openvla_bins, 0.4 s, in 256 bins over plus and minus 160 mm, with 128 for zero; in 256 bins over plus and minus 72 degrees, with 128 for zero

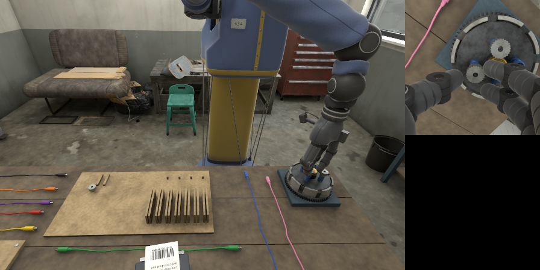R 345 99 657, -2 83 56, 81 -31 49, 21, tips 0 -23 177, 15 22 178, -15 21 178. Base. Camera 579, 1 -82 -57

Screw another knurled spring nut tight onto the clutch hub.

130 128 128 129 62 83 35 128 128 128 128 128 128 128 128 128 128 128 128
